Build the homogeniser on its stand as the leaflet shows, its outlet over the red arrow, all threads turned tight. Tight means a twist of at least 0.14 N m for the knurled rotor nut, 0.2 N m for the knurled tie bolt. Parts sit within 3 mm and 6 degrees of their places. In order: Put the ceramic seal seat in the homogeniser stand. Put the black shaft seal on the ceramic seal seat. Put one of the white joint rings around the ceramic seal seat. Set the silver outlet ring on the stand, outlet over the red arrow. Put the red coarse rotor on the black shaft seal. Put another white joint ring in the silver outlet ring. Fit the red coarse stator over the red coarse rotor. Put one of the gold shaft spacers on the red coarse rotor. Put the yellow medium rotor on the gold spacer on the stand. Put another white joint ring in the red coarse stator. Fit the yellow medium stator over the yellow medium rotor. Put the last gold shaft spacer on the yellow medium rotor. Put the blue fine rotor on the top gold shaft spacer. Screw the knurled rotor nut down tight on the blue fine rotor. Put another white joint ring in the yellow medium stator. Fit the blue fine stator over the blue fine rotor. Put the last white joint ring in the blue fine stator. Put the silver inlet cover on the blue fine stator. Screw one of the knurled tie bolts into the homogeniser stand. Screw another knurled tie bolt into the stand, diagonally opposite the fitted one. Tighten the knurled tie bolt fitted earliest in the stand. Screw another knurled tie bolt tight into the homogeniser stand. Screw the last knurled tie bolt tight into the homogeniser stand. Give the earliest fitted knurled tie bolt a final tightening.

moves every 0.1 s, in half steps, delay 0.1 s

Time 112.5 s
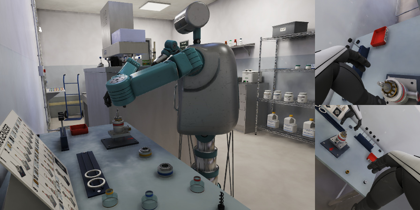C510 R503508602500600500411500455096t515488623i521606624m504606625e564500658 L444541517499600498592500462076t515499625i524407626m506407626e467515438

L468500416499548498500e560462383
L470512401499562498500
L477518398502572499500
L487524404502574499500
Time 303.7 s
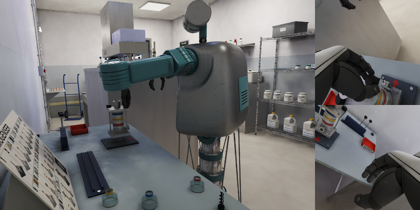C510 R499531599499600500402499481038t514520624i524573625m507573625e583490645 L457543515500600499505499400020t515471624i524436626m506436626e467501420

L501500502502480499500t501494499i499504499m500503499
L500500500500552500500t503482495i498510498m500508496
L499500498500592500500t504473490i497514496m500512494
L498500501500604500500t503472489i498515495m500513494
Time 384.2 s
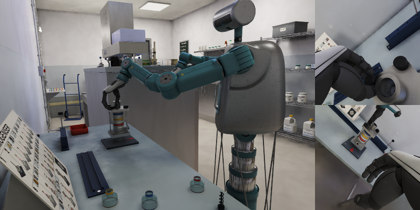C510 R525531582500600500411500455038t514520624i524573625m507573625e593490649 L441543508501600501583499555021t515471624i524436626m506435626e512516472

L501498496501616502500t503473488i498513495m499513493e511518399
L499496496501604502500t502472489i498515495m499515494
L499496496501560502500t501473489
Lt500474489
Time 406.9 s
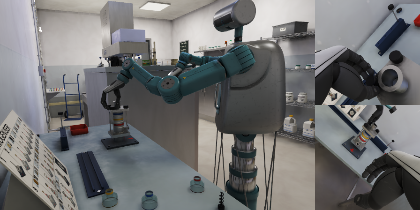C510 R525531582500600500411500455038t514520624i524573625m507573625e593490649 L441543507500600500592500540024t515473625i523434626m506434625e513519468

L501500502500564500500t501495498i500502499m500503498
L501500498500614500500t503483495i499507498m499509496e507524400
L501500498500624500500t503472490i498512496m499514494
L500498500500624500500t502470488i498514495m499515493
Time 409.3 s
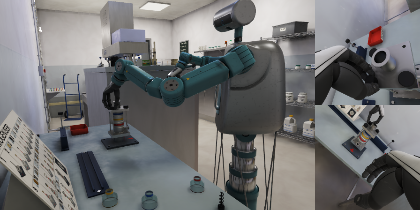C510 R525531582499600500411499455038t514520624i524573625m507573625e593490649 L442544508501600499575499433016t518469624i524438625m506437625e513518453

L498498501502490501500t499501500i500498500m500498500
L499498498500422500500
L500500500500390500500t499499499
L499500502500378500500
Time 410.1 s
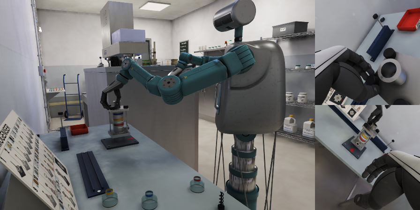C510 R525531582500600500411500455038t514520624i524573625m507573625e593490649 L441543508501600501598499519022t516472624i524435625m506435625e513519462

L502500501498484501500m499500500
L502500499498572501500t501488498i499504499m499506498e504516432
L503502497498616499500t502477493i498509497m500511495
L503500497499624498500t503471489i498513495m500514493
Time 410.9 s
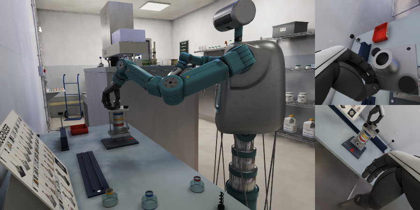C510 R525531582500600500411499455038t514520624i524573625m507573625e593489649 L442544508500600499587499451016t517469624i524439625m506437625e514519452

L498500499502538499500t500502500i500498500m500498500e495494512
L500500500502454499500i500498500m500498500
L500500500500400500500t499500500
L500500500500382500500
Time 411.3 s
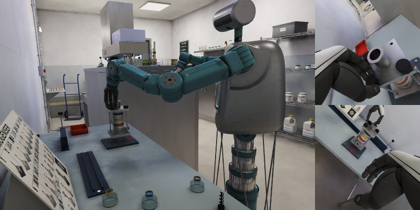C510 R525531582500600500411499455038t514520624i524573625m507573625e593490649 L442544508500600499577499436021t517472624i524436625m506435625e514518451

L499500502500376500500
L499500502501374502500t498501500i499500500
L499498502501374502500t498496500m500505500
L499498502500376500500t499501500
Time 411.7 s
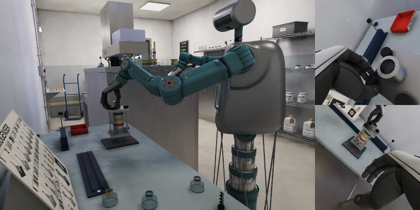C510 R525531582500600500411500455038t514520624i524573625m507573625e593490649 L441544508500600500600500508022t516472624i524435625m506435625e513520459

L501500502498436501500m500505500
L502500501498532501500t501493498i500503499m500502498
L503502497499600498500t502481495i499509498m500509496
L501500498499622498500t503471490i499514496m500513493
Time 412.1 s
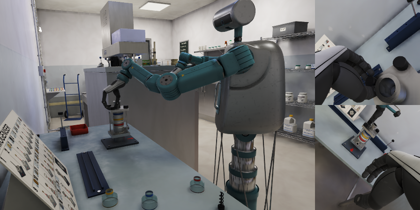C510 R525531582500600500411500455038t514520624i524573625m507573625e593490649 L441543508500600500589500546021t515472624i523436625m506437626e513518469

L500500500500626500500t502472489i498514495m499514493
L500500500500626500500t501474490m499514494
L500500500502622499500t500487496i499506498m500507497e496474464
L498498499502614499500t500501500i500499500m501500500
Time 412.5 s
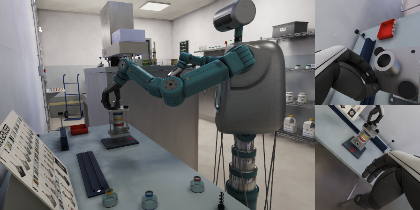C510 R525531582499600500411499455038t514520624i524573625m507573625e593490649 L442544508500600499592499460016t517468623i523438625m505438625e514520453

L498498501502576499500t500502500i500498500m501499500
L499500502502492499500i500498500m500498500e505524519
L500500500500418500500t499501500e518554518
L500500500500382500500m500499500
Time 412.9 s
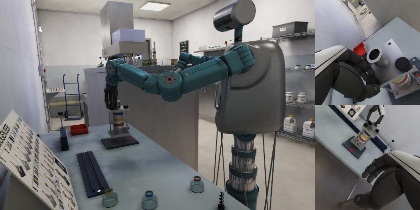C510 R525531582500600500411500455038t514520624i524573625m507573625e593490649 L442544508500600499571499430021t517472624i524435625m506436625e514521454

L498498501501390502500
L499498502501432502500t500499500
hold
hold
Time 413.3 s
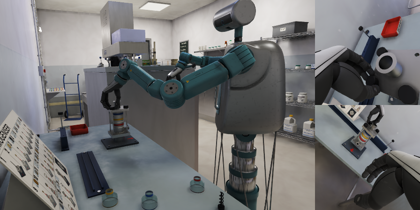C510 R525531582500600500411500455038t514520624i524573625m507573625e593490649 L441543508500600500599500483022t517472624i524435625m506435625e515524459

hold
L500502500500450500500
L500502500500400500500t498501500i500502500m500503500
L499500504500378500500i500504500m500505500
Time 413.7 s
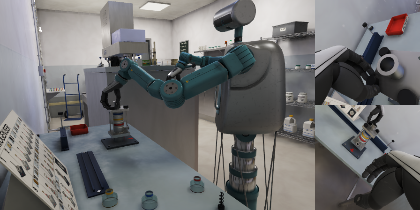C510 R525531582500600500411500455038t514520624i524573625m507573625e593490649 L442544508500600500600500506022t517472624i524435625m506435625e515523465

L499498502500392500500
L501498502498474501500i500504500m500500499
L502500499498564501500t500494499i499501499m500504498
L503502497500612500500t501482495i499506497m500510495e508530404
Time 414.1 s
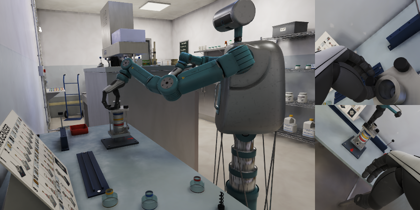C510 R525531582500600500411500455038t514520624i524573625m507573625e593490649 L441543508500600500584499554021t515473624i524438625m506436626e514520475

L503500497500624500500t502473491i498511496m499514494
L502500499500626500500t502472489i498514495m499515494
L500500500502624499500t501479493i498510497m500511496
L499500498502622499500t500494498i499503499m501504499
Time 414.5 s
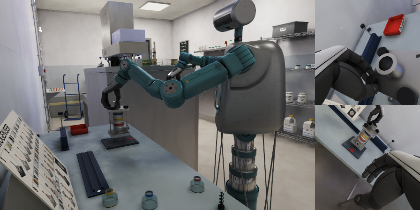C510 R525531582500600500411499455038t514520624i524573625m507573625e593490649 L442544508500600499596499473016t516469624i524439625m506438625e515524458

L498498499502610499500t500501500i500499500m501499500
L498500501502534499500t500502500i500498500m500498500
L500500500502444499500e512528499
L502500499500392500500
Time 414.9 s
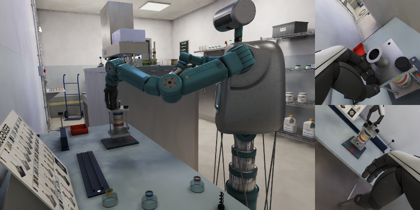C510 R525531582500600500411500455038t514520624i524573625m507573625e593490649 L441544508500600499566499425021t517472624i524437625m507436625e514521455

L501500502500378500500
L499500502501376502500
L499500502501376502500t499499501i500498501
L501498502500374500500t499492498i499502499m500504498
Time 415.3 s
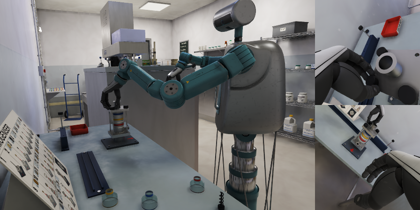C510 R525531582500600500411500455038t514520624i524573625m507573625e593490649 L441544508501600500600499490021t516472624i524436625m506435625e515524461

L501498502500380500500t501480494i499508498m499510496
L501500502498456501500t503471488i498514495m499514494
L500500500498550501500t504472489m499514494
L499500498498608501500i498513496m500515494e505528409
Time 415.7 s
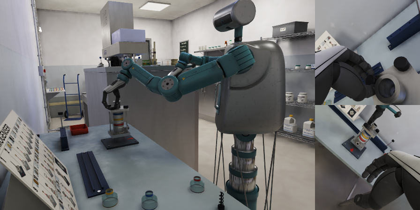C510 R525531582500600500411500455038t514520624i524573625m507573625e593490649 L441544508500600501583500556016t514468623i524437624m506436625e514520476

L499500498498624501500
L499500498499628498500
L498500501499628498500t501476491i498510497m500512495
L498500501502626499500t500490497i499504499m500505498
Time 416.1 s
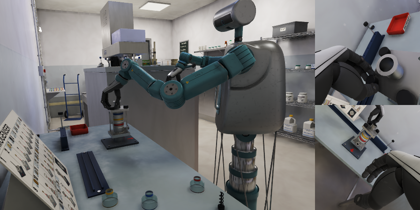C510 R525531582499600500411499455038t514520624i524573625m507573625e593490649 L442544508500600499594499467016t517469624i524438625m506438625e515523456

L498500501502620499500t500501500i500499500m499500500
L498500501502552501500i500499500m500499500e492484509
L500500500502460499500t499501500i500498500m500498500
L500500500500400500500t499500500m500498500
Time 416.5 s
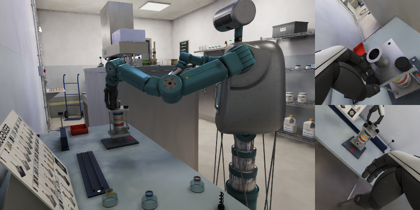C510 R525531582500600500411500455038t514520624i524573625m507573625e593489649 L441543508500600500564500423020t517472624i524436625m506437625e514521456

L501500502500380500500m500498500
L499500502501376502500
L499500502500374500500t499500500i500499500m501500500
L499498502500374500500i500504500m501504500
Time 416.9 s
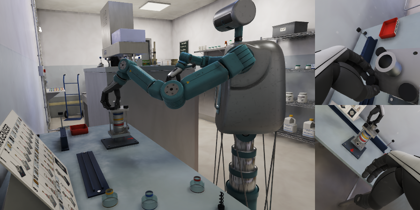C510 R525531582500600500411500455038t514520624i524573625m507573625e593489649 L441544508500600500599500486022t516472624i524435625m506434625e516525460

L501498502498376501500
L501498502498438501500m500505500
L502500501498534501500t500498500i500499500m500501500
L501502498498600501500t501486497i499505499m499507497
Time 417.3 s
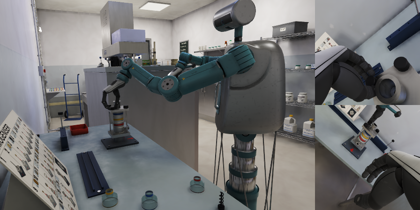C510 R525531582500600500411500455038t514520624i524573625m507573625e593489649 L441543508500600501585500553020t515472624i524438625m507436626e515522474

L503500497498622501500t502476492i498510496m499511494
L500500500499626498500t502472489i498514495m499513494
L500500500499626498500
L500498500502624499500t500487496i499506498m500506498
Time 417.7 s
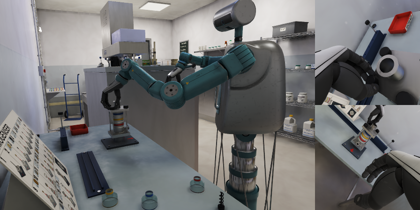C510 R525531582499600500411499455038t514520624i524573625m507573625e593489649 L442544508500600499596499471016t517469624i524438625m506438625e516524458

L498498499502620499500t499501500i500499500m501500500
L498498501t498502500i499499500m500499500
L501498502502478499500t496502500i500499500m500497500
L502500501500410500500t498502500i500498500m500497500
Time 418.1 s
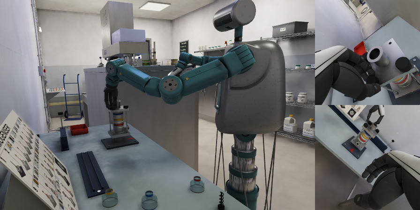C510 R525531582500600500411500455038t514520624i524573625m507573625e593489649 L441544508500600499559499420019t519471624i524436625m506437625e513519457

L500500500501382502500t499502500i500497500m500496500
L499500502501378502500t498500500i500504500m501500500
L499500502500376500500i499504500m501500500
L501498502500400500500t499500500i500504500m500499500
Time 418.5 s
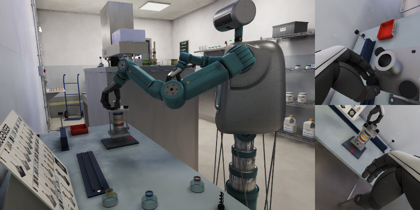C510 R525531582500600500411500455038t514520624i524573625m507573625e593489649 L442544508500600500598500480024t516473624i524435625m506433625e516525460

L504498501499450502500t500496500i499501500m500501500
L504500499498502501500t501485496i499507498m499507498
L505502496498542501500t503474491i498512495m499513495
L505500496499566498500t503472489i498515494m499514494
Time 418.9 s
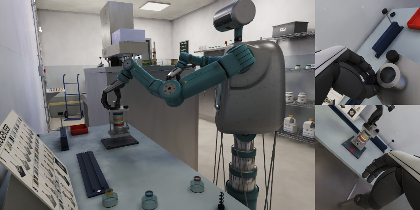C510 R525531582500600500411500455038t514520624i524573625m507573625e593489649 L442543508500600500599500517017t516468624i524437625m506435625e516525465

L503500497499578498500i497516494m500515494
L501500498500582500500t499475489
L501500498500584500500i497517494
L502500499500570500500t495476489i497517494
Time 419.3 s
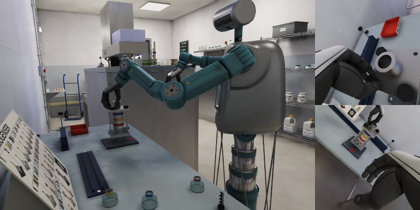C510 R525531582500600500411499455038t514520624i524573625m507573625e593489649 L442543508500600500596500471014t521466623i524437625m506436625e516525458

L502500499502540499500
Lt493476490
hold
Lt491476490m500513495
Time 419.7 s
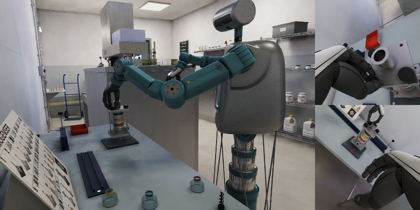C510 R525531582500600500411500455038t514520624i524573625m507573625e593489649 L442543507499600500582501443014t522466623i525437625m506437625e516524455

Lt496481493i497514496m500510496
Lt497492498i499505499m500504499
Lt500501500i500499500m500499500
Lt500501500
L502500501t500502500i500499500m500498500
L502500501t499502500i500498500m500498500
Lt499503500
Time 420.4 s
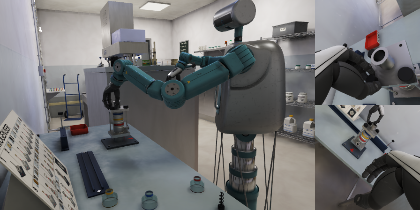C510 R525531582500600500411500455038t514520624i524573625m507573625e593489649 L442543508500600500582500443019t523468624i525435626m505434625e516524455

Lt500502500i500498499m501499499
L500500500500496500500t500502500m501499499
L498500501498456501500m501498499
L494500502498410499500t493501501i499502500m500499500
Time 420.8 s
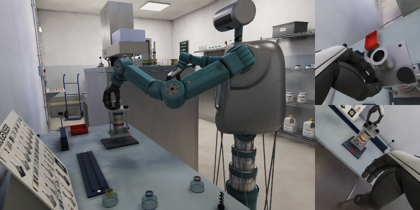C510 R525531582500600500411500455038t514520624i524573625m507573625e593489649 L442543508500600500584500446023t522471623i525433625m506432625e516524456

L495500504500382500500t493499501i499504501m500499501
L497498503501382502500t494496501i499506501m500499501e492492567
L501498502499422502500t498496500i500505500
L502498499499476502500t500499500i500502500
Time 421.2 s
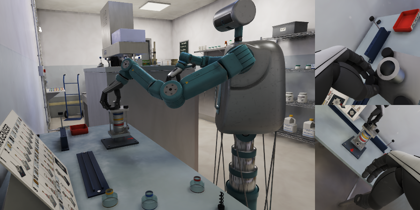C510 R525531582500600500411500455038t514520624i524573625m507573625e593490649 L442543508500600501598499519022t515470625i524436626m506430625e515524467

L504500499500524500500t501489497i499506498m500505499
L504500499500556500500t503478492i498512496m500511496
L504500499500574500500t503470487i497517493m499515494
L501498498500580500500t502473488i497517493m499512495
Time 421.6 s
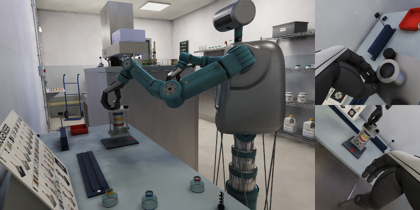C510 R525531582500600500411499455038t514520624i524573625m507573625e593490649 L442544508500600500600500499016t517466624i524437626m506434624e516525461

L501498496500582500500t500473488i497518493m500513495
L501498498500580500500m500511496
L500498500500554500500t497474489i497519493
L500498500502524499500
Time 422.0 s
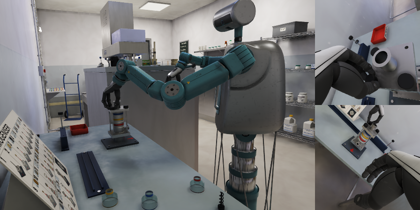C510 R525531582500600500411500455038t514520624i524573625m507573625e593490649 L442544508500600500585500447013t521465623i525438625m505435624e515524455

hold
Lt495474489
hold
Lt494475489m502511496
hold
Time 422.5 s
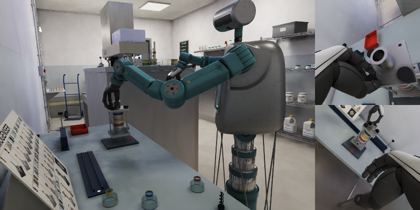C510 R525531582500600500411500455038t514520624i524573625m507573625e593490649 L442544508500600500582500443013t521465624i526438625m504436624e515523455

L500496500t493475489
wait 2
Lt496485494i497508497m500507497
Lt500498500i500501500m500501500
Lt500501500i500499500m500499500
Lt500501500i501499500m500499500
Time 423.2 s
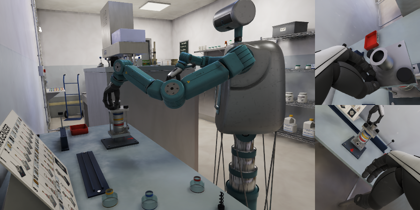C510 R525531582500600500411500455038t514520624i524573625m507573625e593490649 L442544508500600500582500442014t520466624i525439625m506434625e515523455

Lt499501500i500498500m500498500
Lt499502500i500498500m500498500
Lt500503499i500497499m500497499
hold
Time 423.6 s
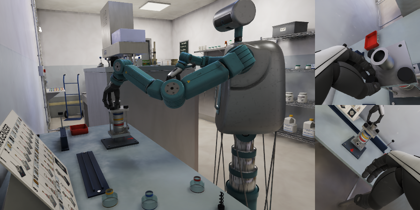C510 R525531582500600500411500455038t514520624i524573625m507573625e593490649 L442543508500600500582500442021t520469624i526435625m506431625e515523455

Lm500501500
Lt499502500i500499500m500503500
L501500502500478500500t497504501i499498501m500502501
L497500503498432501500t496504501i498498501
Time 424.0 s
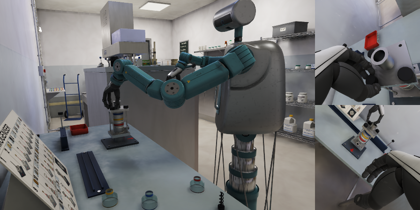C510 R525531582500600500411500455038t514520624i524573625m507573625e593490649 L442543507500600500583500444023t520471623i526434625m506432625e515523455

L495502504498394501500t496498501i498504501m500503501
L495500504500378500500m500505500
L499498502501400502500t498491500i499506500m500509500
L502498501499450502500t499500500i500507500m500506500
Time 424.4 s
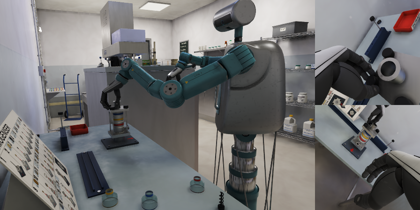C510 R525531582500600500411500455038t514520624i524573625m507573625e593490649 L441543508500600501598500519020t515471625i524437626m506436626e515524467

L504500499498502501500t501495499i499504499m500503499
L506500498500542500500t503483494i498509497m500508495
L506502500500566500500t504472489i497513494m499513492
L506500498500578500500t503470487i497516493m499515492
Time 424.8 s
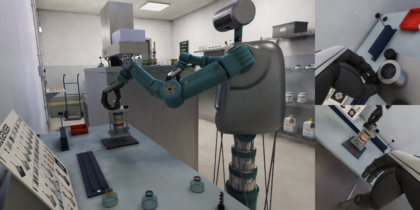C510 R525531582500600500411500455038t514520624i524573625m507573625e593490649 L442543508500600500600500506017t516469624i524437626m506436626e515525465

L504498499499582498500t501473488i497517493e501490452
L504498499499584498500t498474489i497518493
L502498501500570500500t495475490i498520493m501513494
L505496503502540501500t491476490
